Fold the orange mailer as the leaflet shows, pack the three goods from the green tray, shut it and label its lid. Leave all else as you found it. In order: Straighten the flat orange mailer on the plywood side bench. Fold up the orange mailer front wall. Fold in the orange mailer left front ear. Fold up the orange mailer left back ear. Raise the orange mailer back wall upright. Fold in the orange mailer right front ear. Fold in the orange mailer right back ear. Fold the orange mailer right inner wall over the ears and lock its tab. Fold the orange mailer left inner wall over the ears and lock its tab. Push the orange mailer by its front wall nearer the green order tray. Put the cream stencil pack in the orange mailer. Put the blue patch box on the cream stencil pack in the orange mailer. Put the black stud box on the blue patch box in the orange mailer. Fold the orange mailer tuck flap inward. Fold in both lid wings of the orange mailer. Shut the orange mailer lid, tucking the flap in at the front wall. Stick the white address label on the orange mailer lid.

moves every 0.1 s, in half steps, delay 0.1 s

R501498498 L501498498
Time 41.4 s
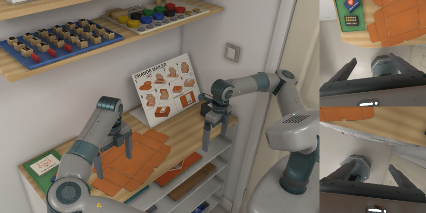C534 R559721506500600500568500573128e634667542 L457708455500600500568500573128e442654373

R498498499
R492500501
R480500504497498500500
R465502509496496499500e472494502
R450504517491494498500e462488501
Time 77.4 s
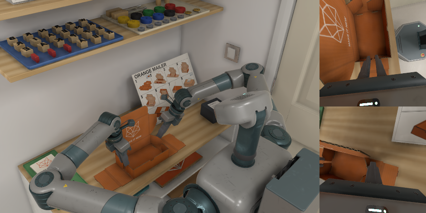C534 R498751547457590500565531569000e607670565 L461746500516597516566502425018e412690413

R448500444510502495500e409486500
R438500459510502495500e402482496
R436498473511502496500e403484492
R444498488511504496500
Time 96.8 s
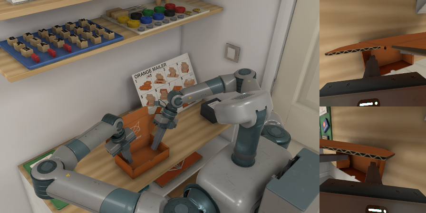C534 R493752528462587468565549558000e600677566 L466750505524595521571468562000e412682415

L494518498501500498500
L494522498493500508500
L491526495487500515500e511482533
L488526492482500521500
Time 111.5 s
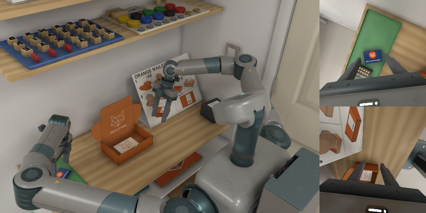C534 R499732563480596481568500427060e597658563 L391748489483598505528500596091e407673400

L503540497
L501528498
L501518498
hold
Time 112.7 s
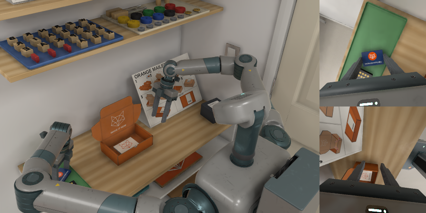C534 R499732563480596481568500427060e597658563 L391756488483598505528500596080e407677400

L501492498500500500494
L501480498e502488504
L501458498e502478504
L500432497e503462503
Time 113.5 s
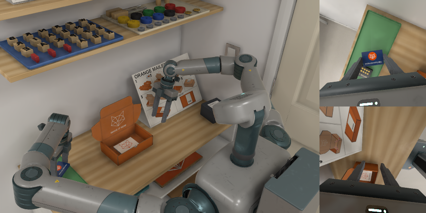C534 R499732563480596481568500427060e597658563 L391745488483598505528500596078e407671400

hold
hold
L540484512500510500500
L581472526500518500500
L614462539500526500500
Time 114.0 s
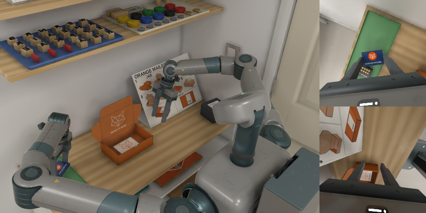C534 R499732563480596481568500427060e597658563 L392745488484599505528500596078e408671400

L625462546500528500500e518474553
L625468552500528500500
L621474559500528500500
L616482568500528500500
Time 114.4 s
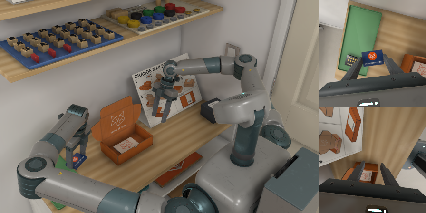C534 R499732563480596481568500427060e597658563 L411739496484598508543500590078e410667407

L610488578500528500500
L607494584500528500500e545498598
L606498588501528498500e549502599
L605498590501528498500e554500599
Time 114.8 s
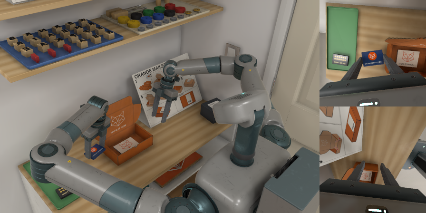C534 R499733563480596481568500427060e597658563 L430737509485598509557501582078e415665421

L604500591501528498500
L601502589500526500500
L596510585500522500500
L590534576502514501500
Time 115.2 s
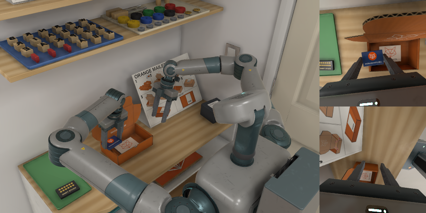C534 R499732563480596481568500427060e597658563 L447737524487599511569501572078e424665437

L579560567503508500500e558542573
L554576545e543548554
L527572524e523542528
L509556505
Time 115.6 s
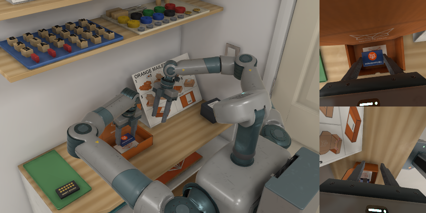C534 R499733563480596481568500427060e597658563 L460745536488599512574501568078e434671450

L501536498
L500518497
L500508497500500500513
hold
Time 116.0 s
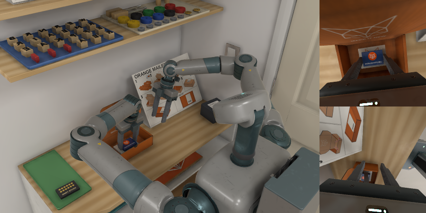C534 R499732563480596481568500427060e597658563 L461753537488598513574500568078e435675451

hold
hold
L500494497
L500476497
L500452497
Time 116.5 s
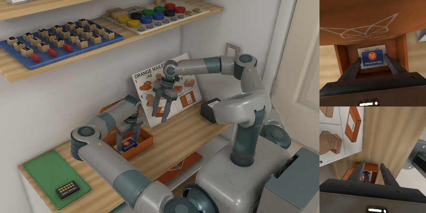C534 R499732563480596481568500427060e597658563 L461754537488599513574500568091e435675451

L495424493
L489408488
L470420471500502500500
L450446451e462470453
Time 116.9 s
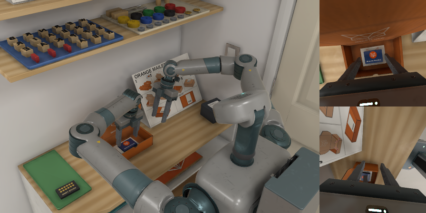C534 R499733563480596481568500427060e597658563 L461746537488598513574500568091e434670450

L426470430500502500500e442482427
L410484415500502500500e432492411
L399490406500502500500e430498401
L395492402e434498397
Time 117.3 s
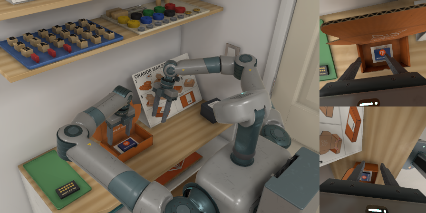C534 R499732563480596481568500427060e597658563 L450737527488598513575500567091e426665439

L395492402500502500500
L396496400
L400502399498502499500
L404508397498502499503
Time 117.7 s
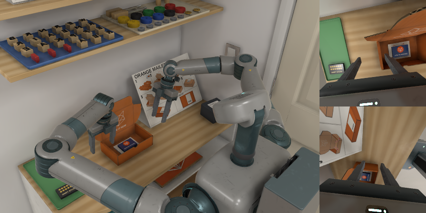C534 R499732563480596481568500427060e597658563 L433736512488598514575500566091e415665421

L411516392e460518388
L416524389499502502500e466516385
L420532385499502502500e471518384
L427538383e477522384
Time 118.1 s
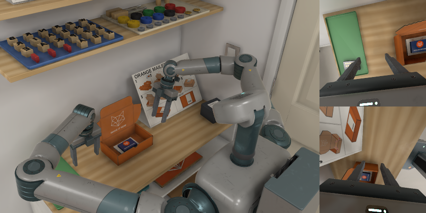C534 R499732563480596481568500427060e597658563 L418738494489598514576500565094e408668401

L431546381500502500500
L439546388
L458534418500502500500
L479518455
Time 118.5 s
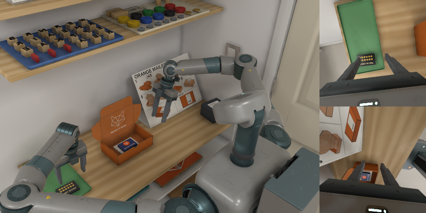C534 R499732563480596481568500427060e597658563 L406745475489598514577500564094e405672381

hold
hold
hold
L500498497
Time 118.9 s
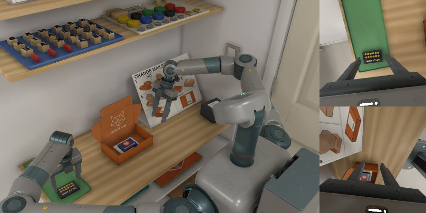C534 R499732563480596481568500427060e597658563 L403748470489598514577500563094e405674375

L500508497
L500524494500502500500
L501538493
L501542493
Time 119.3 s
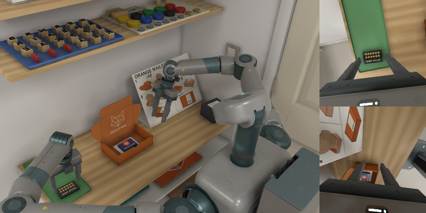C534 R499732563480596481568500427060e597658563 L403748470489598514577500563094e405674375

L501534496
L501524498
hold
L502504501
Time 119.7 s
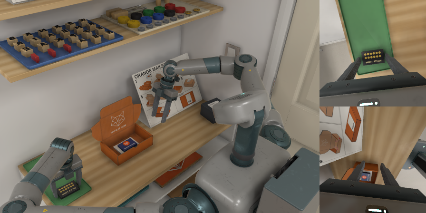C534 R499732563480596481568500427060e597658563 L403756469489598514578500563094e404677375

hold
L501500498500500500494
hold
L501498498500500500494
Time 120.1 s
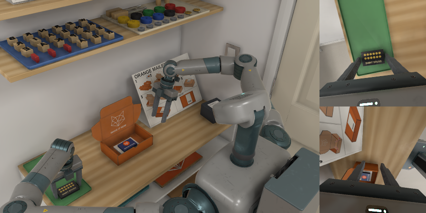C534 R499732563480596481568500427060e597658563 L403756469489598514578500563088e404678375

hold
L501498498500500500494
hold
L501496498500500500494
L501486498
L501470498
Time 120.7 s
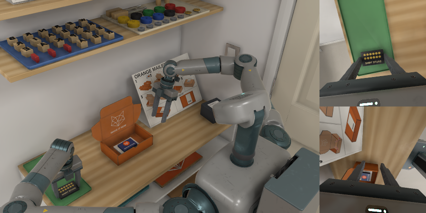C534 R499732563480596481568500427060e597658563 L403756469489598514578500563084e404678375

L501444498e502468501
L501428498e502462504
L503438497
L503462500
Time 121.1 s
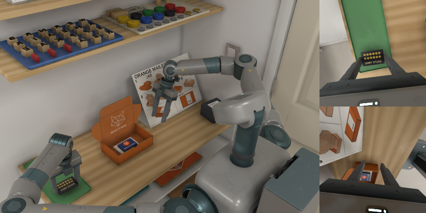C534 R499732563480596481568500427060e597658563 L403748469489598514578500563084e405674375

hold
hold
hold
hold
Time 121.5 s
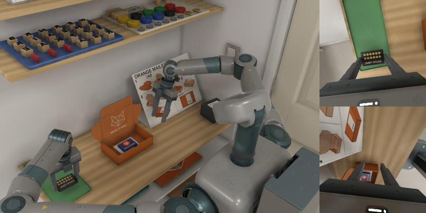C534 R499733563480596481568500427060e597658563 L403745469489598514578500563084e405672375

L522484538
L540472578500498500500
L560464611
L569464622499496502500e518478633
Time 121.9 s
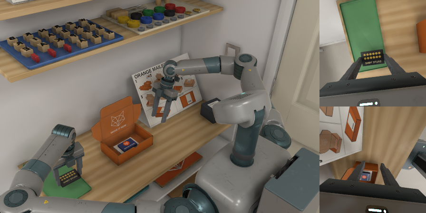C534 R499732562480596481568500427060e597658563 L406743476489598514578500563084e405671380

L577468618e526480634
L582472615502496501500e533480633
L589478608e536486622
L593484603503496500500e542490622
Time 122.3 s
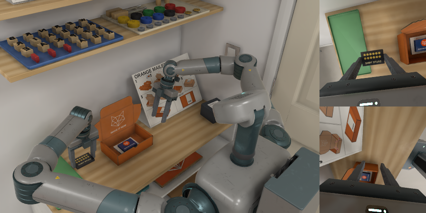C534 R499733563480596481568500427060e597658563 L418738496489599513576501565084e408668401

L600492598e547492619
L604496597502496501500
L608498595
L608498595500496500500
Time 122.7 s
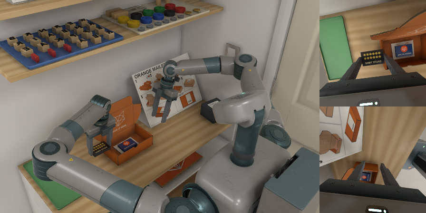C534 R499733563480596481568500427060e597658563 L434737513488598513575501566084e415665421

L608502592
L602508590501498498500e573508604
L597530583
L585550572
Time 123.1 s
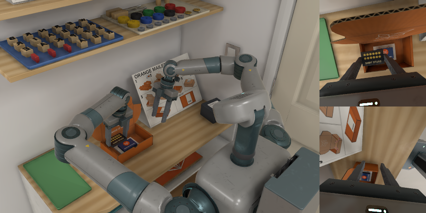C534 R499732563480596481568500427060e597658563 L452738529488599512574501568084e426666440

L560560550
L530554526
L509540508
L501528498
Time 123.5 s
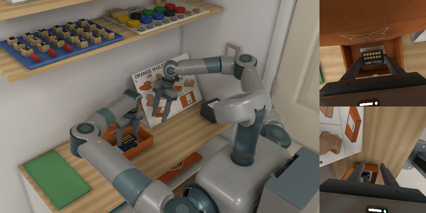C534 R499733563480596481568500427060e597658563 L461746537488599512574501568084e435671451

hold
L500506497500500500510
L500500497500500500508
hold
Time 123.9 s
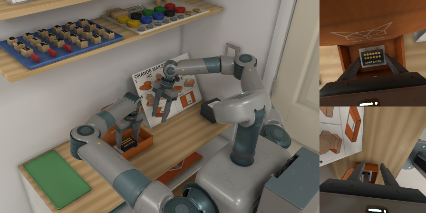C534 R499732563480596481568500427060e597658563 L461750537488599513574500568094e435674451

hold
L500496497
L500478497
L501456496500502500497
L495442488500514503500e495462490
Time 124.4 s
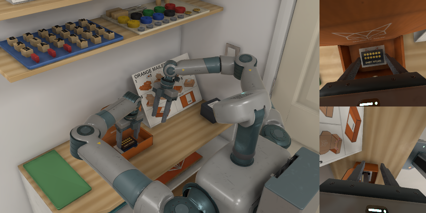C534 R499733563480596481568500427060e597658563 L461749537488599513574500568089e435673451

L489440479498530506496e492460488
L483440474496542507500
L480444472493548508496
L477444472493548508500
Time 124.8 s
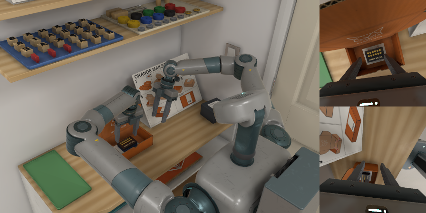C534 R499732563480596481568500427060e597658563 L459739535487598513584503555081e433667448

R494500495 L477446472493548508496
R463510481501500498500 L474444472495548509500
R428524466503500497496 L470444471495548509496
R410544450504500495500e397510492 L465444470493548508500
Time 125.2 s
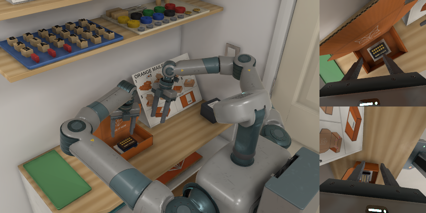C534 R498733562480596481568500426060e595658563 L456731531487598513594508533077e430662444

R414556443505500497500e402514491 L463442470493548508496
R443552455e432516493 L463442470493548508500
R471538475503500500500e459514496 L463442473495550509496
R492528491 L462444474495550509500
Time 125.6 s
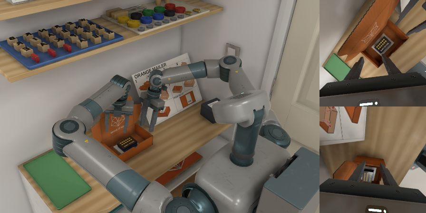C534 R483742554482597483568500427056e580660562 L449721526486598514599514502065e427657438

R498520496 L462448474495548509496
R501516498 L462454480493548508500
L461462484493548508497e492482479
R501516498 L461472493492548509500
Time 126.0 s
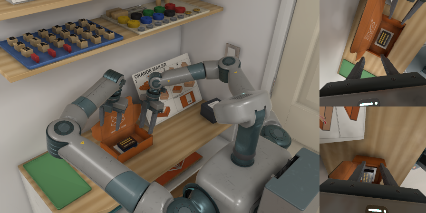C534 R483743553482597483568500427056e578661562 L443713522486598515595518473058e424654433

L457476500494548510496
L453480512495548509500
L446482522495548509496
L443486532495548509500
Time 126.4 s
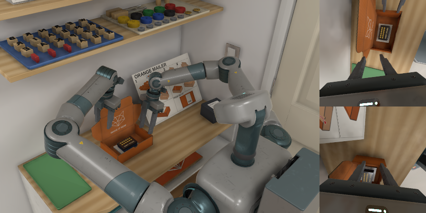C534 R483743553482597483568500427056e578661562 L436709523485598515583521448050e424652430

L441490536495546509500
L456494528498534506500
hold
hold
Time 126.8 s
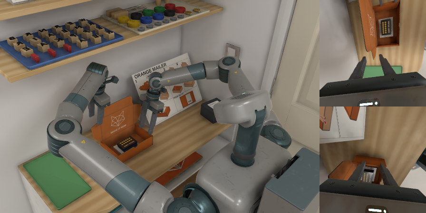C534 R483743553482597483568500427056e578661562 L427708528485598516567522429050e425653433

hold
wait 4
L499500502
hold
hold
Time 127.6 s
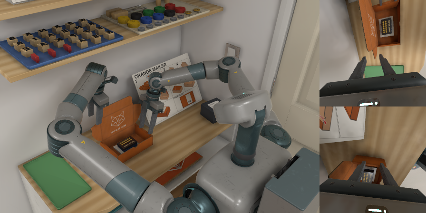C534 R483743553482597483568500427056e578661562 L427707528485597517566522428050e425653433

hold
L530500524497500497500
L560498550494500495490e554496572
L581498569494500495500e571496589
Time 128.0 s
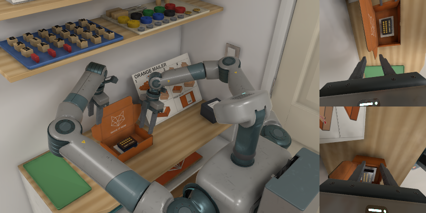C534 R483743553482597483568500427056e579661562 L427708529485598516566522428050e426653434

L578498569e571496583
L555500546
hold
L508500507
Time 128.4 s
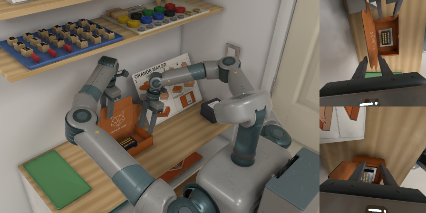C534 R483743553481597483568500427056e578661562 L440708540488598513567518428040e436652447

L500500500500500500480
hold
hold
hold
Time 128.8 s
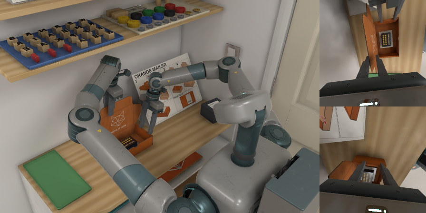C534 R483743553482597483568500427056e578661562 L441708541488598513567518428020e437652448

L500498497500500500480
hold
hold
hold
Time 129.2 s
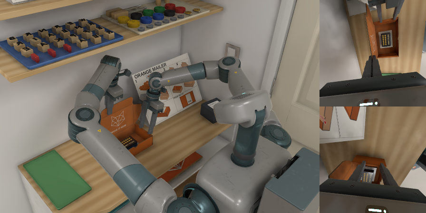C534 R483743553482597483568500427056e579661562 L441708541488598513567518428002e437652448

L498498499503500503500
L498500499514500512500
L500500497524500521500
L501500496533500529500
L501500496536500532500
